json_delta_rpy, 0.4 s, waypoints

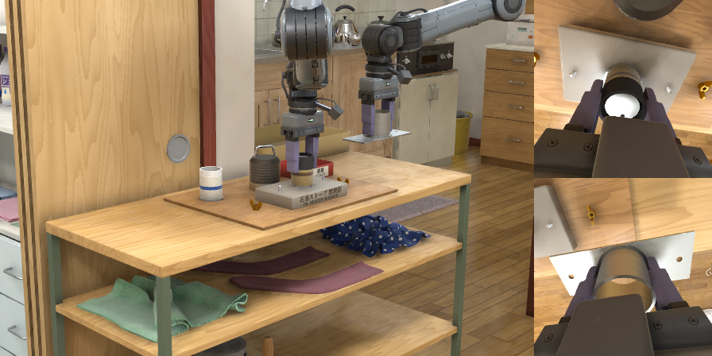R 95 -107 155, 0 0 -100, -3 -100 0, 60. L 161 90 87, 0 0 -100, -3 -100 0, 52. Base. Camera -1145 1604 547, 66 -71 -24, -73 -68 0

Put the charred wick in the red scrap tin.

{"right": {"position": {"x": 0.0, "y": 0.2, "z": 0.5}, "rotation": {"roll": 0.0, "pitch": 0.0, "yaw": -0.1}, "grip": 0.53}, "left": {"position": {"x": 1.5, "y": -1.7, "z": 64.8}, "rotation": {"roll": 0.0, "pitch": 0.0, "yaw": -0.1}, "grip": 0.44}, "base": {"forward": -0.2, "left": 0.2, "turn_left": 0.0}}
